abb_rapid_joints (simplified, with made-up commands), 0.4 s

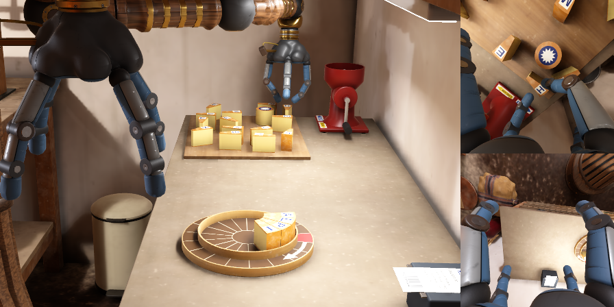R joints 38 107 -84 83 106 -97 -43, 757 -199 311, 0 0 -100, 0 100 0, 195, tips 0 -110 179, 109 0 179, 0 109 179, -109 0 179. L joints 58 90 94 52 -90 -95 -76, 205 1010 87, 9 -13 -99, -83 -56 0, 30, tips 0 25 179, 146 0 157, 0 -24 178, -146 0 157. Torso joints 271. Base. Camera 1370 -680 573, -60 73 -31, 77 64 1
T_ROB_R: MoveAbsJ [37.9,106.8,-84.4,82.6,106.1,-97.3,-43.4], v10, fine, tool0;
T_ROB_R: g_MoveTo 195.4;
T_ROB_R: Set_thumb [0.0,-109.6,178.9];
T_ROB_R: Set_index [109.4,0.0,179.0];
T_ROB_R: Set_middle [0.0,109.4,179.0];
T_ROB_R: Set_ring [-109.4,0.0,179.0];
T_ROB_L: MoveAbsJ [58.3,89.7,94.2,52.0,-90.1,-95.2,-76.2], v10, fine, tool0;
T_ROB_L: g_MoveTo 29.5;
T_ROB_L: Set_thumb [0.0,24.8,179.0];
T_ROB_L: Set_index [146.0,0.0,157.3];
T_ROB_L: Set_middle [0.2,-24.3,178.5];
T_ROB_L: Set_ring [-146.2,0.0,157.2];
Set_torso [270.7];
Set_base [0.0,0.0,0.0];

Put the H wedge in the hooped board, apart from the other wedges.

T_ROB_R: MoveAbsJ [37.9,106.7,-84.5,82.7,106.0,-97.2,-43.4], v10, fine, tool0;
T_ROB_L: MoveAbsJ [58.9,88.4,95.9,50.5,-90.0,-93.1,-75.4], v80, fine, tool0;
T_ROB_L: g_MoveTo 30.0;
T_ROB_L: Set_thumb [0.0,25.0,179.5];
T_ROB_L: Set_index [146.8,0.0,157.4];
T_ROB_L: Set_middle [0.2,-25.2,178.4];
T_ROB_L: Set_ring [-146.5,0.0,157.7];
Set_torso [271.9];
